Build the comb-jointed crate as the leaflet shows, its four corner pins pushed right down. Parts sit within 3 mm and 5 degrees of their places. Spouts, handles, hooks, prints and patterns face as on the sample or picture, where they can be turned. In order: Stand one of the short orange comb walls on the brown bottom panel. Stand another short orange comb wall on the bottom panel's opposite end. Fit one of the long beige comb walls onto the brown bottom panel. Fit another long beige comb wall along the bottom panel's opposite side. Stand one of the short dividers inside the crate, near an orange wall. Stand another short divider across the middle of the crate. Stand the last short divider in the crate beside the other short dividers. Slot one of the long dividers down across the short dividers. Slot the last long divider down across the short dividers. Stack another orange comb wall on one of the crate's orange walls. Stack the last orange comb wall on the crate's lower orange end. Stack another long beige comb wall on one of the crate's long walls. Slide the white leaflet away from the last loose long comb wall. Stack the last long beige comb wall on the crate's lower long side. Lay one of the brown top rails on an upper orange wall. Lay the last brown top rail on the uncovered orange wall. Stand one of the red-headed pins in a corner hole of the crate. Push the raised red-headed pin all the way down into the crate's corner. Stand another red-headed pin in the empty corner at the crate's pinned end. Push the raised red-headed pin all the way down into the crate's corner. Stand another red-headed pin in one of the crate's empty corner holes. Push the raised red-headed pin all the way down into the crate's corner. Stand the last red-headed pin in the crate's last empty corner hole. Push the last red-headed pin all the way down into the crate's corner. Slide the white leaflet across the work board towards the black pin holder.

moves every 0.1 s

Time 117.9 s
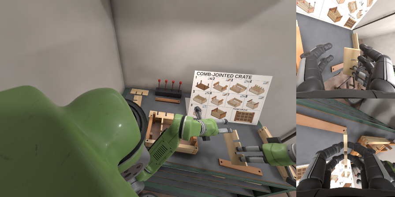C544 R602625301462586534408466482002t518491646i518509646m482509647r482491646e573601231 L583618326580552529559424472068t518542646i518458646m482458647r482542647e485637280 E556544

R461481534494510494500 L469492546495492511500e527490525
R459480534493510493500 L468495546495492511500
R457479532492510493500 L467498545495492512500
R455480529492510494500 L465502543495492512500
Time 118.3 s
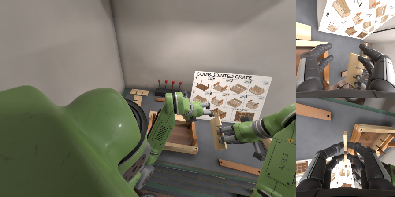C544 R583618317477593529403476501002t518491646i518509646m482509647r482491646e565597240 L568616348566567533574434486068t518542646i518458646m482458647r482542647e494632290 E556544

R453480526492510494500 L463504541494492512500
R451482523492511494500 L462507539494492511500
R450489520492511495500 L461509537494492511500
R449501516491511495500 L459510534493492511500
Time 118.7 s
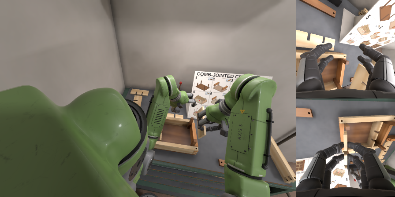C544 R564611328489598519403485519002t518491646i518509646m482509647r482491646e554588251 L552619366551580533584446500068t518542646i518458646m482458647r482542647e496625298 E556544

R449512512490511495500 L457509532493493511500
R449518510491511496500 L455509530493493511500
R453521507492510497500 L454509528493492510500
R459522504493508497500 L453509525493492510500
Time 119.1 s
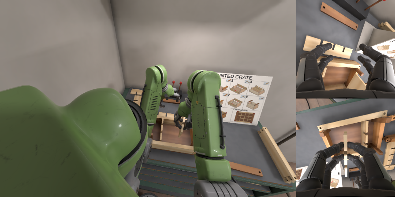C544 R543618332498600506407496535002t518491646i518509646m482509647r482491646e542587258 L533624379535590527591460515068t518542646i518458646m482458647r482542647e494617305 E556544

R469520502495506498500 L452509523492492510500
R482516501497504499500 L451509521492492510500
R492510499 L450509519492492510500
Re499487497 L450509517492493509500
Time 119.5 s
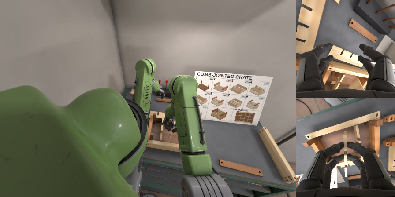C544 R534625333500600500409500541002t518491646i518509646m482509647r482491646e538590261 L512629389519596519593476529068t518542646i518458646m482458647r482542647e491608312 E556544

L448509516492493509500
Re500483497 L447510515491493509500
Re500483497 L450509514492493508500
L455508512493494507500
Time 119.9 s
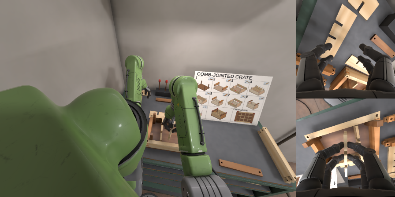C544 R534625333500600501409500541002t518491646i518509646m482509647r482491646e538591261 L492632395508599508591490539068t518542646i518458646m482458647r482542647e486601320 E556544

L464506509494495506500
L476503505496496504500
L486501502
R500499498
